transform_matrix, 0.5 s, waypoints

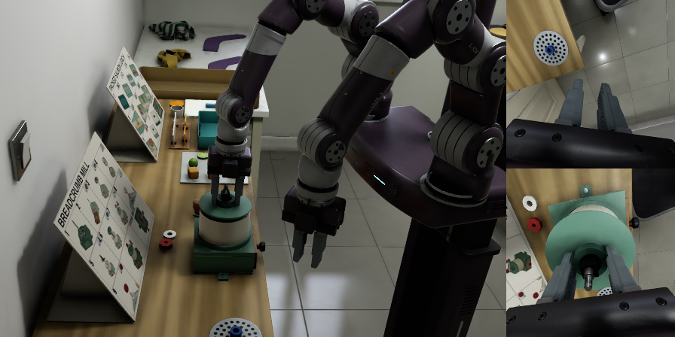R 442 -92 167, 4 1 -100, -97 26 -4, 42. L 396 249 251, -1 0 -100, -71 70 0, 23. Base. Camera 788 969 869, -31 -82 -48, -94 32 7
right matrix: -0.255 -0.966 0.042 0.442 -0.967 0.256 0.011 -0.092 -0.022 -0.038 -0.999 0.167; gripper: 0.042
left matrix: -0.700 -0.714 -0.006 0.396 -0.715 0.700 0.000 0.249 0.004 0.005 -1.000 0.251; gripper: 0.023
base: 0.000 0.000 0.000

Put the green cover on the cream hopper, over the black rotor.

right matrix: -0.256 -0.967 0.007 0.442 -0.967 0.256 0.007 -0.092 -0.008 -0.005 -1.000 0.159; gripper: 0.032
left matrix: -0.706 -0.708 -0.007 0.396 -0.708 0.706 0.001 0.248 0.004 0.006 -1.000 0.251
